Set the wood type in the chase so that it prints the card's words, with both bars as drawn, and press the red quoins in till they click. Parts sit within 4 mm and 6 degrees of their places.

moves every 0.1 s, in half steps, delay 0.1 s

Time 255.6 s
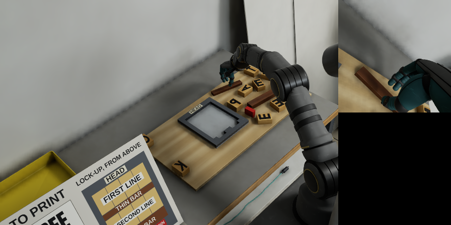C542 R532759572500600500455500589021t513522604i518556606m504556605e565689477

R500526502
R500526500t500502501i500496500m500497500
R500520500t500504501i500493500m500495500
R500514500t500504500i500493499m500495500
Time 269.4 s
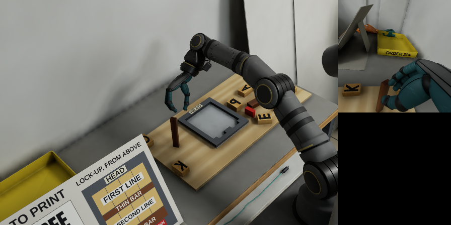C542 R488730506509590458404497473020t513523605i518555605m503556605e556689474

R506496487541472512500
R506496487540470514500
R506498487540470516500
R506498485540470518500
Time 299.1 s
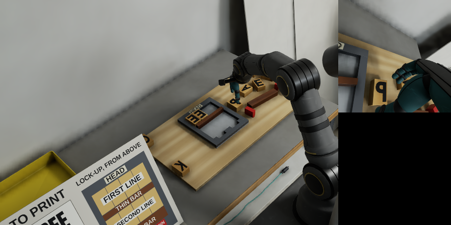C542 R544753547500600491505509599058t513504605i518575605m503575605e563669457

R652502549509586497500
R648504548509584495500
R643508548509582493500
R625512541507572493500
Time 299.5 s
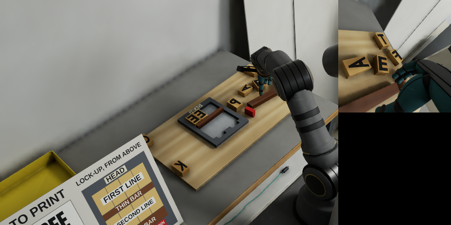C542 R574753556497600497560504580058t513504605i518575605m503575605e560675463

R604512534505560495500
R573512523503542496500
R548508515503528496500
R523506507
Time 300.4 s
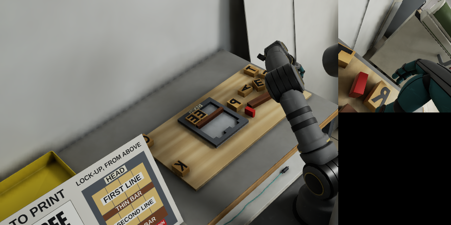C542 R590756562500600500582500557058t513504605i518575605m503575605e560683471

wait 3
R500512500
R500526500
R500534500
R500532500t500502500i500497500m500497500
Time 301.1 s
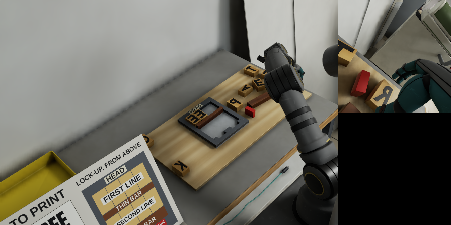C542 R590760562500600500582500557058t513504605i518575605m503575605e560684472

R500522500t500504500i500495500m500495500
R500514500t500504500i500495500m500495500
Rt500504500i500495500m500495500
Rt500504500i500495500m500495500
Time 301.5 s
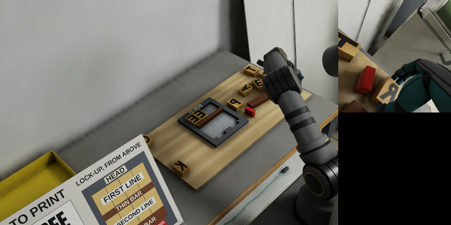C542 R590763562500600500582500557049t513508605i518570605m503570605e559686473

Rt500504500i500495500m500495500
Rt500502500i500499500m500499500
Rt500507500i500496500m500499500
R500498500t500513499i500493500m500497499
R500492500t501514498i500492499
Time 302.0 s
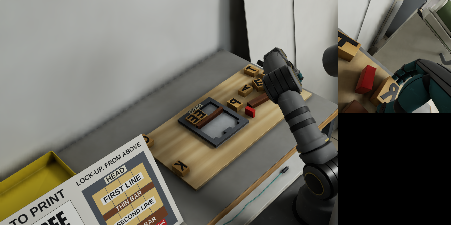C542 R590762562500600500582500557046t513509605i518567606m503568606e559686473

R500484500t501515498i500491499m500494499
R496470499500498500500i500490498
R488460496500494502500m500493499
R467456491498480502500
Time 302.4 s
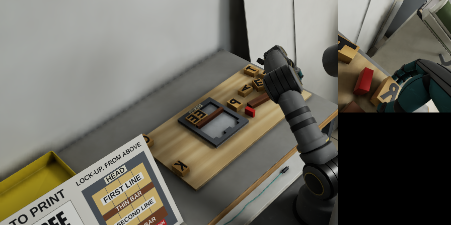C542 R589757561500600500581500558045t513509604i518567605m503567606e560683471

R440460483497464504500
R401470473495440503500
R372482465493422505500
R348492459491408505500
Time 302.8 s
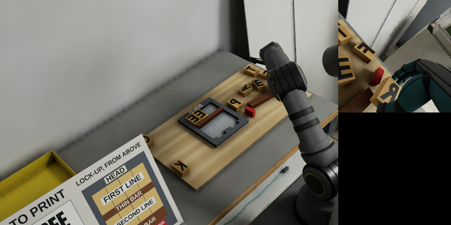C542 R574753557498600497559503580045t513509604i518567605m503567606e560675463

R341496456491402505500
R335500455491398503500
R333500455491398503500
R331502455490398501500
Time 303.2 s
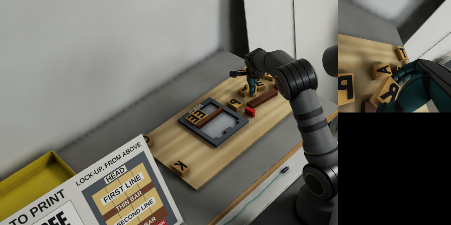C542 R542753548501600491494509599045t513509604i518567605m503567606e564670458

R335502457490400501500
R348504459490406499500
R370504466492420499500
R403504473494440499500
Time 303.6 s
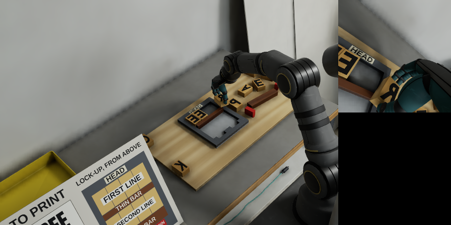C542 R518753541509599488448514584045t513509604i518567605m503567606e565673463

R436504482496460501500
R469502491498480502500
hold
hold
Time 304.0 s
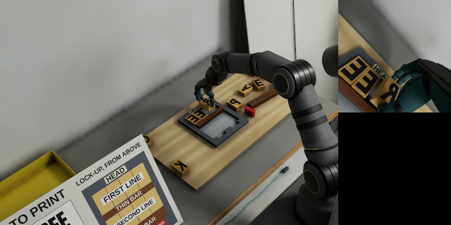C542 R510754539511599488433516573045t513509604i518567605m503567606e564675466

hold
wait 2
R500508502502498498500
R498518502
R498526502502498498500
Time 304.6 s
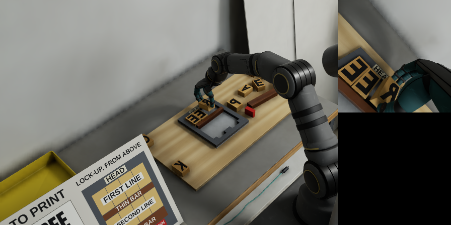C542 R510755539511599489433515573045t513509604i518567605m503567606e564676466

R498526502
R498522500
R496516497
R496510497
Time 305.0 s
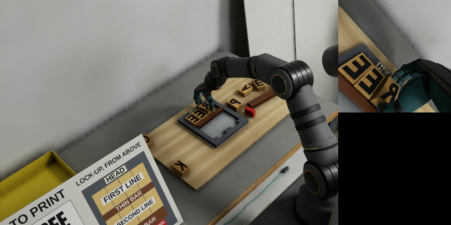C542 R509759539511599490433515572045t513509604i518567605m503567606e563677467

R498506498
Re506502503
hold
hold
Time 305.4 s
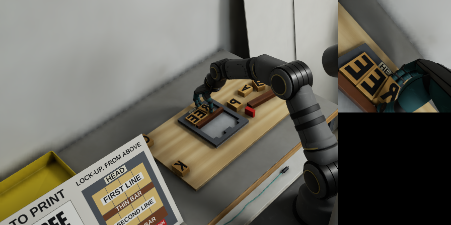C542 R509760539511599490433515573045t513509604i518567605m503567606e564677467

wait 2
R500500500t500508500i499496500m500497500
R500502500t500499500i500499500m500499500
Ri500501500m500501500
Rt500499500i500502500m500502500
Rt500499500i500503500m500503500
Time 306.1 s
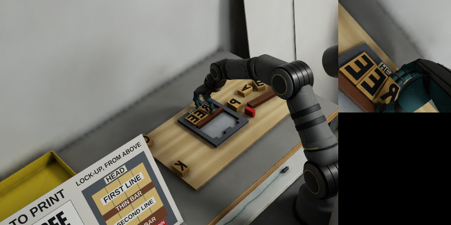C542 R509760539511599490433515573049t513506605i518568605m503568605e564677467

Rt500498500i500503500m500504500
R500496500t500497500i500505500m500506500
R502490502t500498500
R509480507500498498500i500505500m500507500
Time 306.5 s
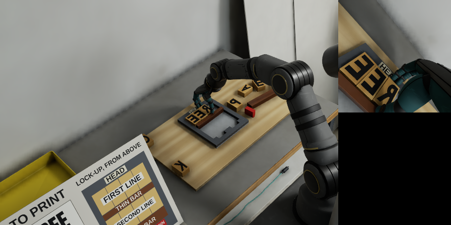C542 R509760539511599490433515572056t513504605i518572605m503573605e564677467

R524470516502498498500m500503500
R548466533506494499500i500501500m500501500
R571468551508492499500m500499500
R595478567510490499500
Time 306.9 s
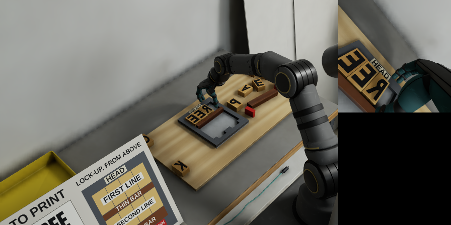C542 R518754545513599494430513570058t513504605i518575605m503575605e568676468

R612488577510488499500
R624496587512486500500
R628498590514486498500
R630500590514486498500
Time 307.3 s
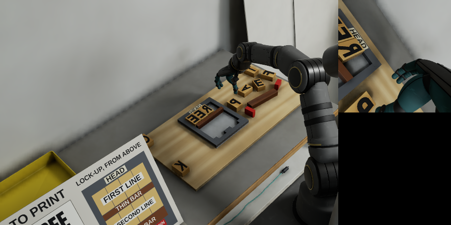C542 R540753561513599503424508565058t513504605i518575605m503575605e579680473

R628502590514486500500
R628506588514486500500
R624510587514488500500
R612514577512488500500
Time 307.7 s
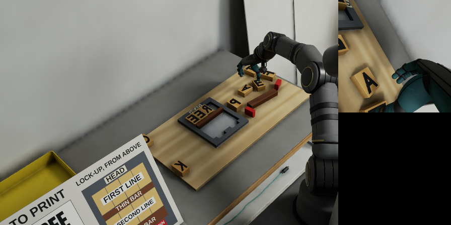C542 R562754577512598512419503559058t513504605i518575605m503575605e589691481

R595516567510490501500
R570514547508492501500
R546508531
R522502517504498499500
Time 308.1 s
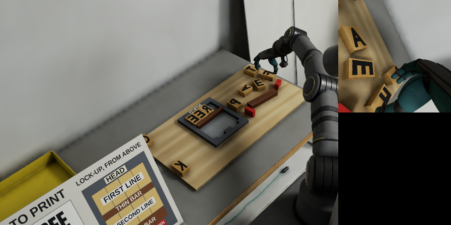C542 R574756585511598516417500555058t513504605i518575605m503575605e591707487

hold
hold
hold
R498514500
R498528500
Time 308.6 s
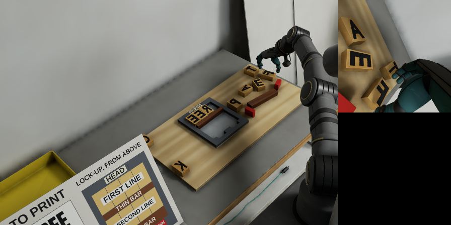C542 R575756586512598517416500555058t513504605i518575605m503575605e591709488

R498536500
R498532500t500503500i500496500m501497500
R498522500t500505500i500494500m501495500
R500512500t500505500i500494500m500495500
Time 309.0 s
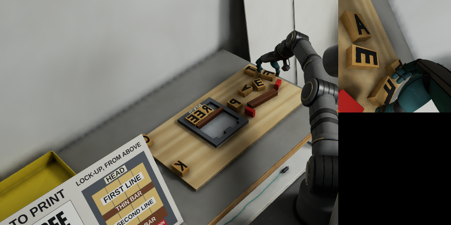C542 R574763586511598517416500555053t513506605i518571605m504573605e592710488

R500504500502500500500t500505500i500495500m500495500
Rt500504500i500495500m500495500
Rt500499500i500500501m500495500
Rt500503500i500498500m500499500
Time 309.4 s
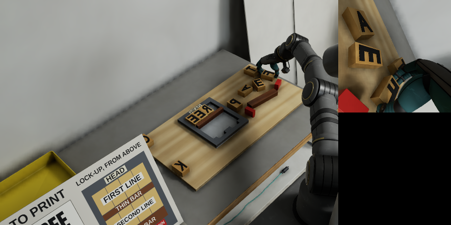C542 R574763586511598518416500555047t513508605i518568605m504568606e592710488

Rt500509499i500495499m500499499
R500498500t501515499i500492499m500497499
R500492500t501515499i500492499m500496499
R498484500t501515498i499490499m500494499
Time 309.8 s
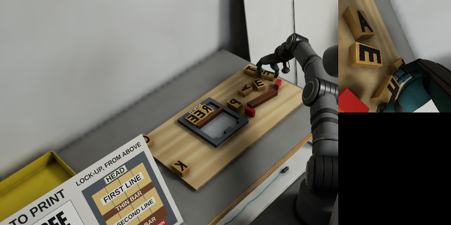C542 R574763586511598518416500555045t513510605i518568605m503568605e592710488

R496470497
R489460492500502500500
R467454477498504500500i500490499
R439458459498508498500
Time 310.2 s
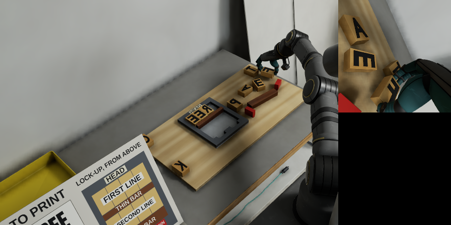C542 R572757585512598518417500556045t513510604i517567605m503568605e592704486

R406470436498512498500
R383482416498514498500
R368492406496516497500
R363498401494516497500
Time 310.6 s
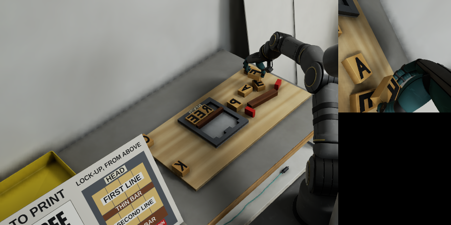C542 R554753571515598516422502562045t513510604i518567605m503568605e587684477

R359504400494516497500
R361504400496516497500
R370506408496516497500
R383506418496514497500
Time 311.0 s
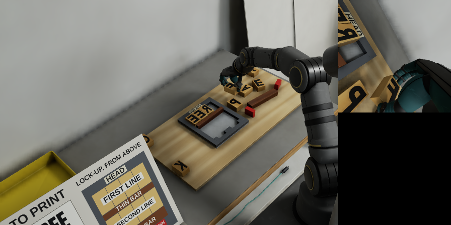C542 R529754554518598512429504570045t513510604i518567605m503568605e572674467

R410506438496510497500
R440504457498508498500
R471502477
hold
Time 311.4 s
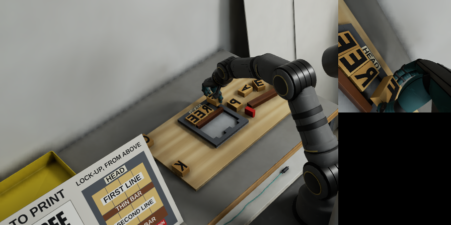C542 R516755544520598510433506574045t513510604i518567605m503568605e562673461

hold
hold
R500506502
R500514502
R500518502
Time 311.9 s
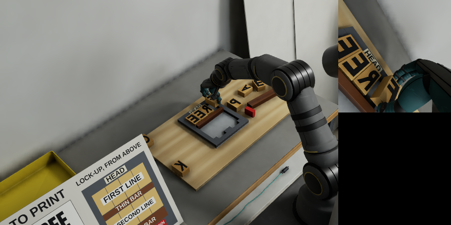C542 R516755544520598510433506574045t513510604i518567605m503568605e562673461

R498518500
R496512497500498500500
R495506495
R495500495
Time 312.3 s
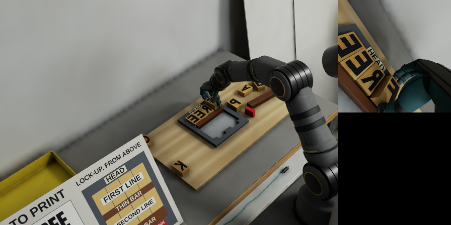C542 R516758544520598510432506573045t513510604i518567605m503568605e561674462

R495500495498500500500
R496500499495500495500
R498502502493500493500
R497504504493500493500
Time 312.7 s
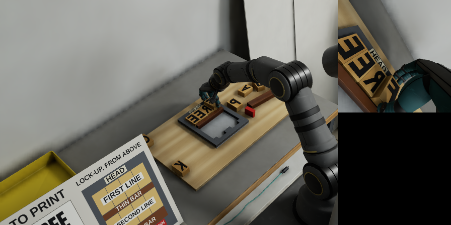C542 R515758543521597508432509573045t513510604i518567605m503568605e560675462

R500506502493500493500
R500508502493500495500
R500506502495500495500
hold
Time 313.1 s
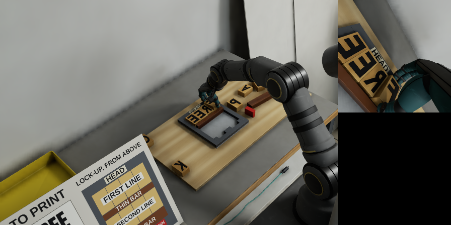C542 R515760544525597503433515573045t513510604i518567605m503568605e559676464

R500502502
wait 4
R500502500t501511499i500493499m500496499
Rt500504500i500498500m500499500
Rt500499500i500501500m500501500
Rt500499500i500502500m500502500
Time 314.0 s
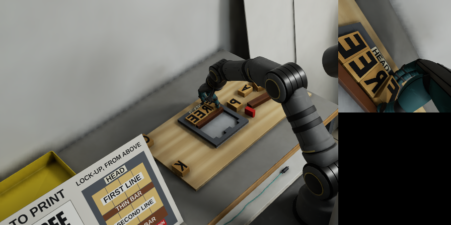C542 R515760544526597503433515573049t513507604i518568605m503569605e559677464

Rt500499500i500503500m500502500
Rt500499500i500503500m500503500
R500498502t500497500i500506500m500504500
R504492503498502500500m500503500
R518480513498506502500t500497500i500508500m500504500
